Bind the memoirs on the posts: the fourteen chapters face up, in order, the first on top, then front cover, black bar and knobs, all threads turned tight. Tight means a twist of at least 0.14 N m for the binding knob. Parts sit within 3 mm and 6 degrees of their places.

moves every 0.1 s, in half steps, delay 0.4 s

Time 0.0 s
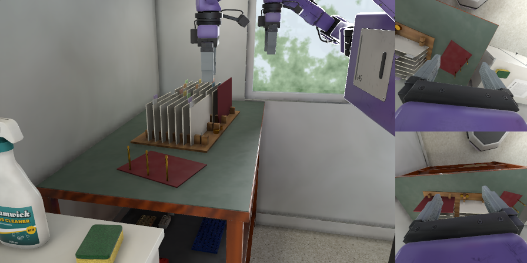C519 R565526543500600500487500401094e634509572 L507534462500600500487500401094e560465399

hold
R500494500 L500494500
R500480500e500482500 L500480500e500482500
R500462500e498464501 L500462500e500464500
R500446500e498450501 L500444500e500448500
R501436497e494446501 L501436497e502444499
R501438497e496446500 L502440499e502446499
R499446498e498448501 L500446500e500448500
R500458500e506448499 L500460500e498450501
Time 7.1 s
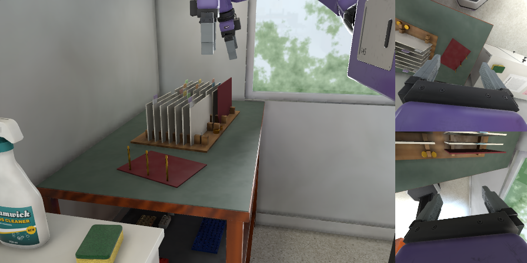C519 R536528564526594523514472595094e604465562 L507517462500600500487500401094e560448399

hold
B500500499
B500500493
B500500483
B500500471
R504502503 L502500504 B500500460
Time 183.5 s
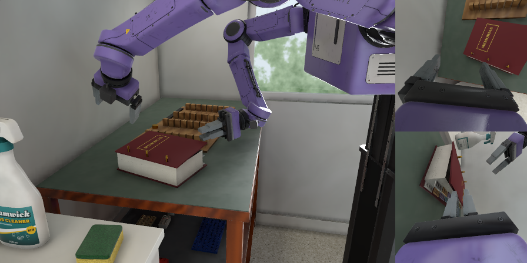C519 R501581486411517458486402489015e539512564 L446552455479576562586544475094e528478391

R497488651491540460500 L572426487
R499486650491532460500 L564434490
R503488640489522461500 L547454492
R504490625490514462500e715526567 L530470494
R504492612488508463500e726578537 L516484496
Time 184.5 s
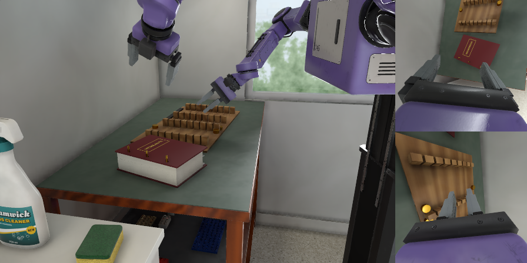C519 R502576545423564498437424517027e593500598 L470527450479576562586544475094e547451377

R508492650487506455500 L500500500
R507502648488508454500
R507512648493510454500
R504526648496514457500
R503538646501518457500
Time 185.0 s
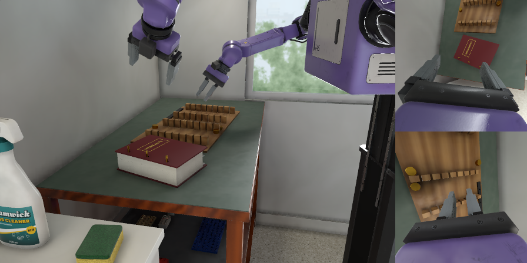C519 R503574574445583493418448526027e612506597 L470527450480576562586544475094e547451377

R503552646504522458500
R503560646506524459500
R503558637509522464500
R503552622511520468500
R501538591510514475500
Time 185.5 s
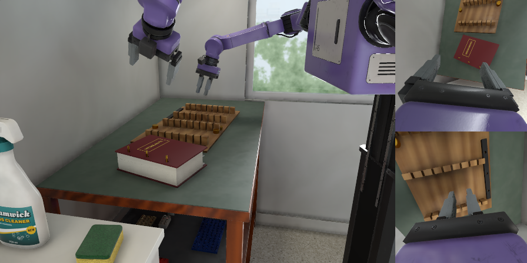C519 R504578607474596492410478537027e601501599 L471527450479576562586544475094e547451377

R500528563507510483500
R501516533504506489500
hold
hold
hold
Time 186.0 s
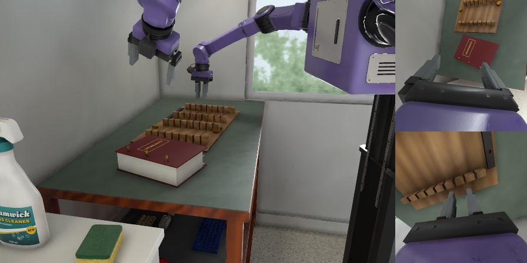C519 R505589633497600498413498549027e573498594 L470527451479576562586544475094e547451377

hold
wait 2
B500500503
B500500515
B500500534
R496498496 L499500494 B500500551
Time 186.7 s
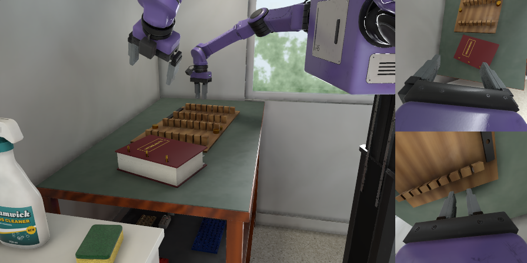C519 R505590636500600500414500551027e566501591 L470527450480576562586544475094e547451377

B500500559
B500500556
B500500544
B500500525
L502498508
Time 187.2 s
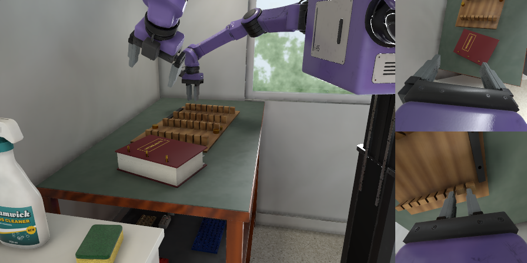C519 R491591627500600499410500544027e556501586 L472527439474576560588544482094e555451372

R504502507
L500500504
hold
hold
hold
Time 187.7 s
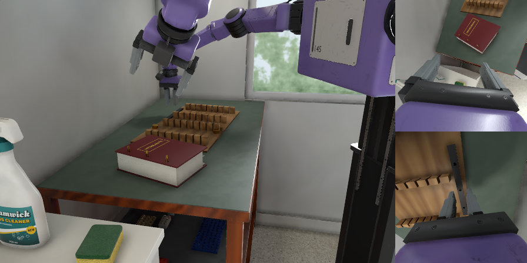C519 R470590608500600500405500531027e540501577 L477527419467576556590544494094e568451364

hold
hold
R503510501
R505522502
R506546499
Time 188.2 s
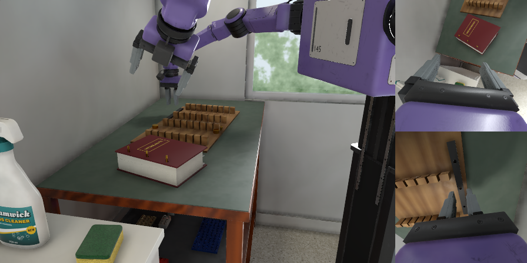C519 R471590609500600500405500532027e541501577 L477527420467576556590544493094e567451364

R504562500
R503562501
R500546500
R500526500
hold
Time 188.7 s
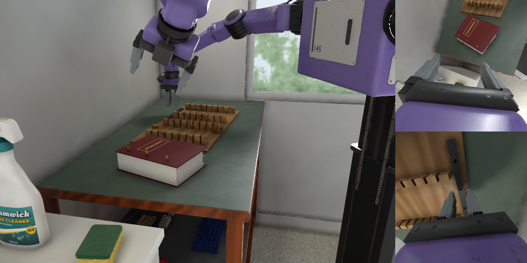C519 R472594609500600500405500532027e540503577 L477527420467576556590544493094e567451364

hold
hold
R500500500500500500473
hold
hold
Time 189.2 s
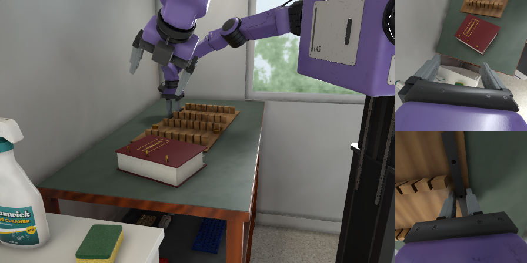C519 R472603609500600500405500532027e537510573 L477527420467576556590544493094e567451364

hold
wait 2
R500476500
R499452498
R498424483500494500500
R498414461500488500500
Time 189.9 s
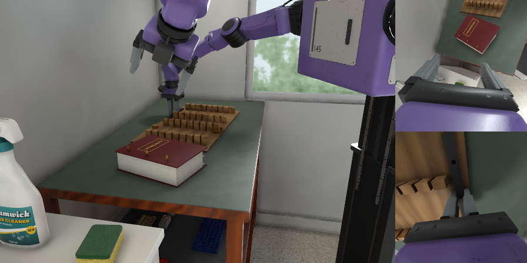C519 R472603609500600500405500532017e537510573 L477527420467576556590544493094e567451364

R497420423500476500500
R494436389500466500500
R489452362500458500500
R488460350500454500500
R487466343499452498500
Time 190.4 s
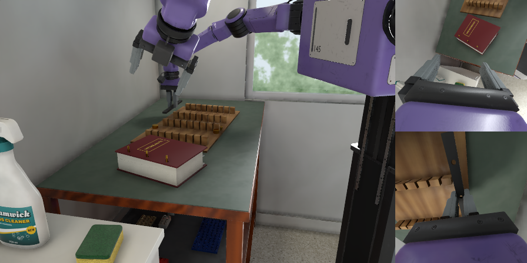C519 R471593607500600500404500529017e542501578 L477527420467576556590544493094e567451364

R489470343499452498500
R488478341499452498500
R489484343500452500500
R488490341498452501500
R487494343498452501500
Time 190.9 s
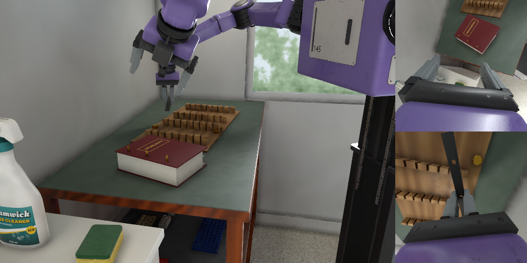C519 R469581575500600500400500495017e547493582 L477527420467576556590544493094e567451364

R489498356497456499500
R490498373499460498500
R494498407500472500500
R496498437498480501500
R498500470
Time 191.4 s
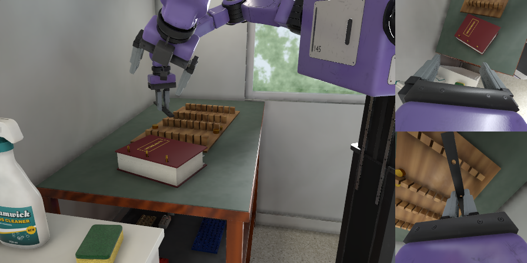C519 R466578541500600500408500460017e537488574 L477527420467576556590544493094e567451365

hold
R500500500500500500500
hold
hold
B500500501
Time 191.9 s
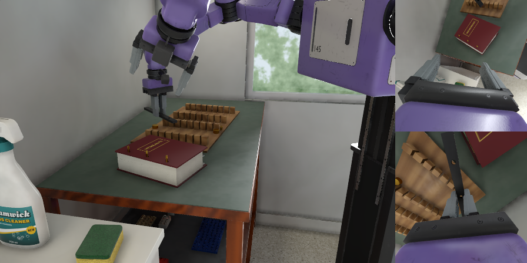C519 R465578524500600500417500444017e529487565 L477527420467576556590544493094e567451365

B496500509
B490500523
R501498497 L504498498 B483499541
B477499555
R505494493 L508496494 B473498566
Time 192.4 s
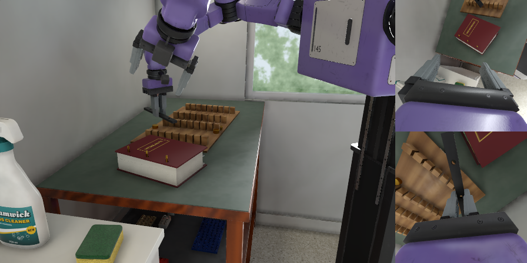C519 R465578524500600500417500444017e529487565 L477527420467576556590544494094e567451364

R504496496 L506498495 B470498571
B469498573
B471498567
B474498561
B479499549
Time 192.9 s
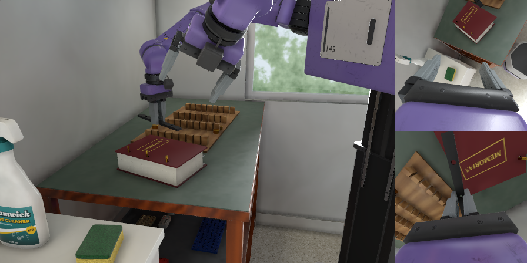C519 R467578499500600500428500430017e524487553 L497527398458576550589544509094e591451361

L496502502 B485499533
R496502502 B493500516
L493502504
R494504505
R497502504
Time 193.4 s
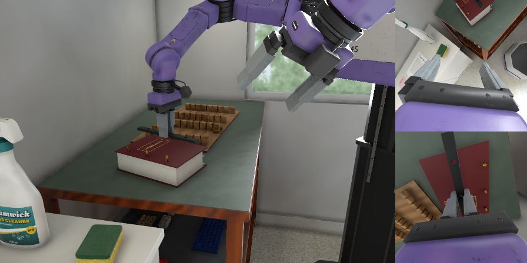C519 R476577469500600500445500416017e519487533 L528527378447576539585544529094e630451362

L500500500
hold
hold
hold
L498500501
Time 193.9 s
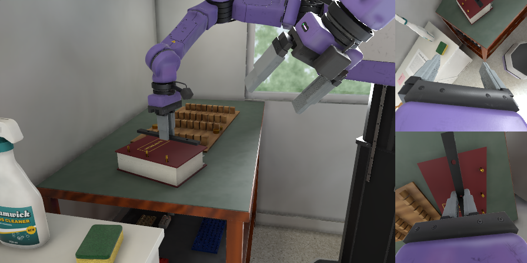C519 R476578468500600500446500416017e519487531 L529527378447576538585544530094e634451363

hold
hold
hold
hold
hold
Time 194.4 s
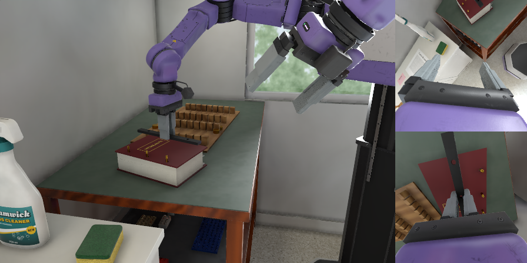C519 R476578468500600500446500416017e519487531 L529527378447576538585544530094e634451363

hold
R488502495
R475504486
R454510476499498498500
R439516468
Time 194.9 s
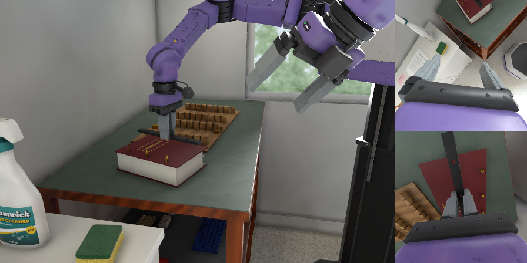C519 R476578468500600500446500416017e519487531 L529527378447576538585544530094e634451363

R434518466
R440520470498498501500
R461522479
R479524488
R494526496
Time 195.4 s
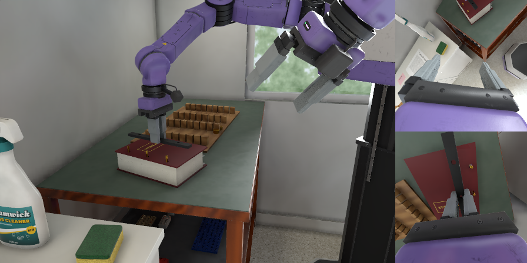C519 R468580464501600500447501415017e517489524 L529527378447576538585544530094e634451363

R497526499
R500528500
R500530500
R500524500
R500528500
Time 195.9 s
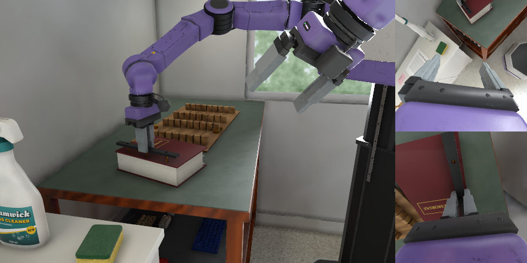C519 R462585460501600499448500415017e516495514 L529527378447576538585544530094e634451363

hold
hold
hold
R499500503
R504474504
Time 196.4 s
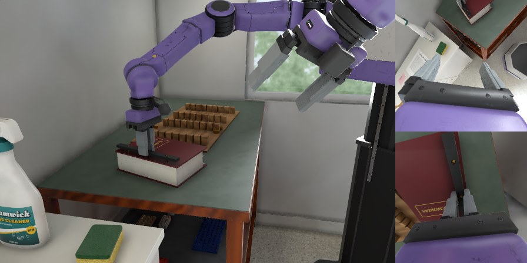C519 R462587460500600498448499415017e516497513 L530527378447576538584544530094e634451363

R530450514502500499500
R558432527503500501500
R584448539
R585474540
R558496527
hold
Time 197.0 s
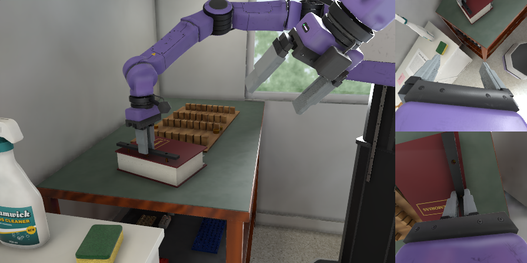C519 R462584460501600499448500415017e516494516 L528528377447576538585544530094e634451363

R505502502
R502500499500500500500
hold
hold
hold
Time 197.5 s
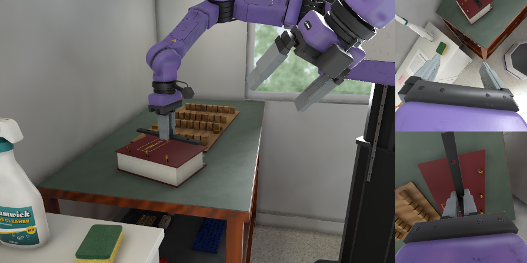C519 R476578467500600500448500415017e519487530 L529527378447576538585544530094e634451363

hold
hold
hold
hold
R486502494
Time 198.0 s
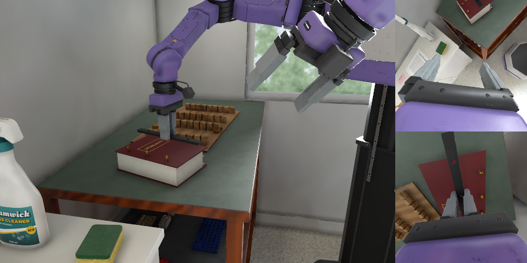C519 R477578467500600500448500415017e519487530 L529527378447576538585544530094e634451363

R470504486
R449508474500498500500
R437512467
R437514467
R446518473
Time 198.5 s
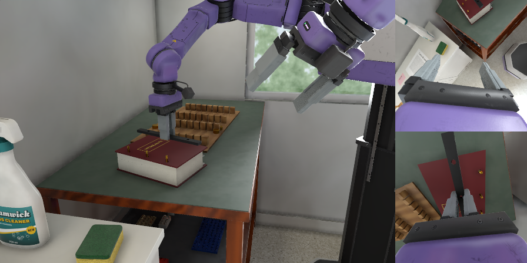C519 R476578467500600500448500415017e519487530 L529527378447576538585544530094e634451363

R467520483
R483522493
R495524498
R500526500
R500526500
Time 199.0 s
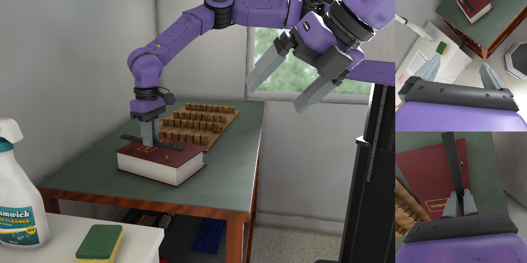C519 R464580461501600500448501414017e517492517 L529527377447576538585544530094e634451363

R500526500
R500522500
R500516500
R500514500
hold
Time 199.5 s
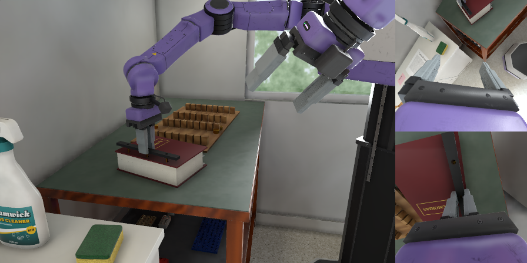C519 R462586460500600500448500414017e516496513 L529527378447576538585544530094e634451363

hold
hold
R500508500499500498510
R500504500499500498509
hold
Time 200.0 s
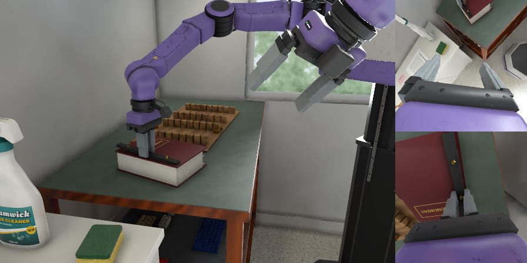C519 R462588460499600500448500415017e516497512 L530527378447576538585544530094e634451363

hold
hold
hold
R503498501
hold
hold
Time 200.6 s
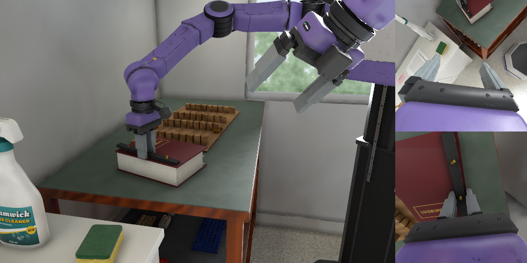C519 R462589460500600500448500415026e516497512 L529527377447576538585544530094e634451363

hold
R500488500
R500474500
R501462502
R499460503
R487470509502498504500
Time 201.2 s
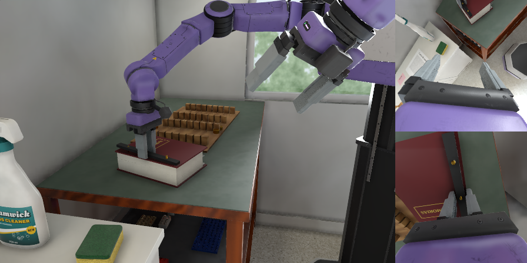C519 R462588460500600500448500414026e516497513 L529527378447576538585544530094e634451363

R472484516505498506474
R450498529508500512500
R433502540511500517500
R421502548513500521500
R421502548513500521500
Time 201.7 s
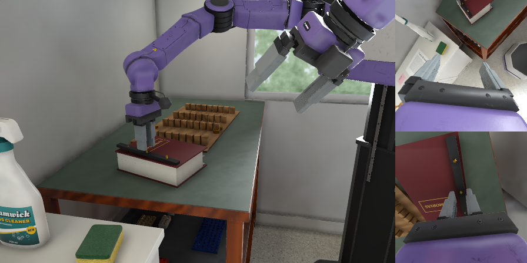C519 R461582460499600500448500414026e516493515 L529527378447576538585544530094e634451363

R435508539509500518500
R453516528506500513500
R475520517
R490522507
R498520501501500502500
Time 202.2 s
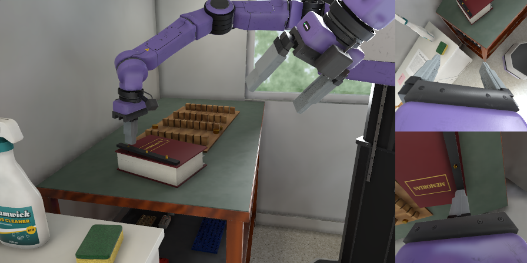C519 R447581469488599508449500414000e516495511 L529527378447576538585544530094e634451363

R500522500
R500518500
R500512500
R500512500
hold
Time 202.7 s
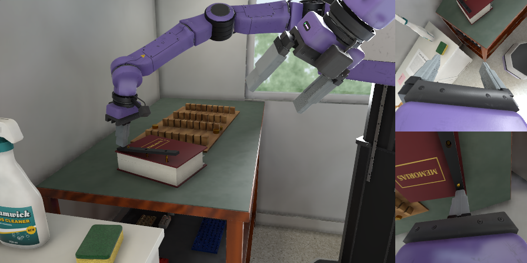C519 R441585473482598511449500414000e517500508 L529527378447576538585544530094e634451363

hold
hold
R500490500
R502468504500502500534
R502446517499510498500
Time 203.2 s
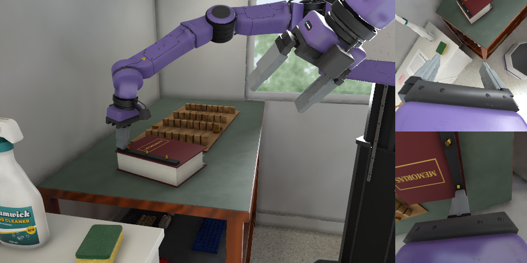C519 R441587472482598511448500414000e517501508 L529527378447576538585544530094e634451363

R508438543496522496500
R517456588490546494500
R524482629484570490500
R526502659483586488500
R526510668482592487500
R526512668483592488500
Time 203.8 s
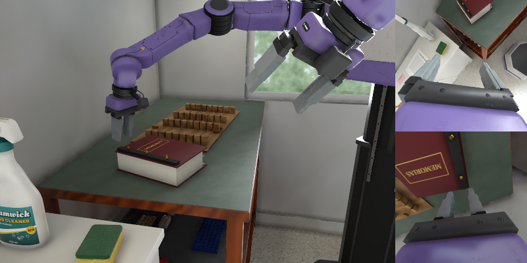C519 R442578477484598511442499419034e516495512 L529527377447576538585544530094e634451363

R528516665487590491500
R528522663490590494500
R525528662494590496500
R522536665496590497500
R521540664499588498500
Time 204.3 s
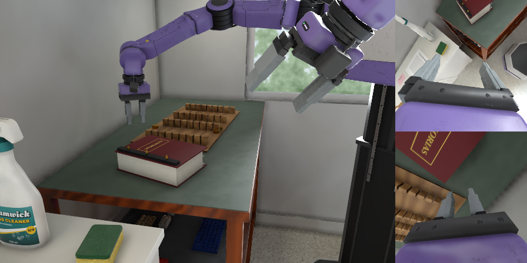C519 R447579511497600503404498471034e520492537 L529527378447576538585544530094e634451363

R520538653500582500500
R518532634500572500500
R514524600500554500500
R509516567500536500500
R504508534501518502500
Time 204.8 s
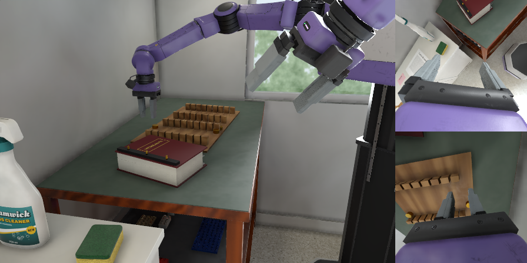C519 R452586547500600500407500538034e528496554 L529527378447576538585544530094e634451363

hold
hold
hold
hold
hold
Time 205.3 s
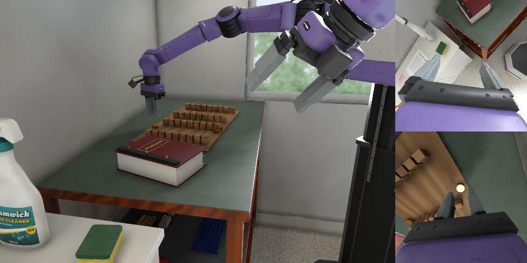C519 R455590565500600499425500566034e531500558 L529527378447576538585544530094e634451363

hold
R500478500
R502452499
R502420499
R502404499
R500412500
R500434500
R500464500
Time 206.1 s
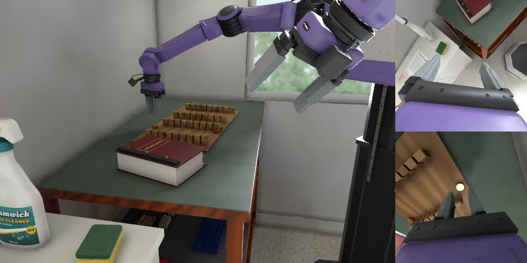C519 R455587565499600500425500566034e532499560 L529527378447576538585544530094e634451363

hold
hold
hold
hold
hold
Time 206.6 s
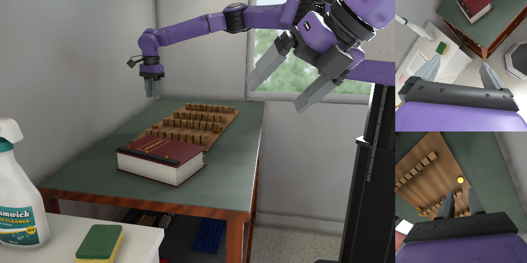C519 R455571565499600500425500566034e537496565 L529527378447576538585544530094e634451363

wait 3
R501548497
R502592495
R503616496502500499500
R501600497
R499564498
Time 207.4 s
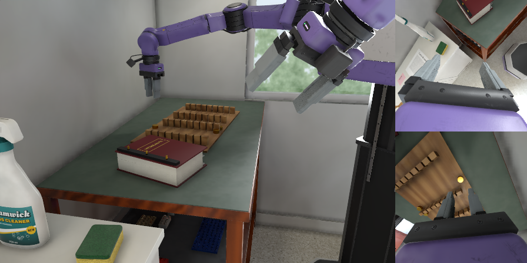C519 R455571565499600500425500566034e537496565 L529527378447576538585544530094e634451363

hold
hold
hold
hold
hold
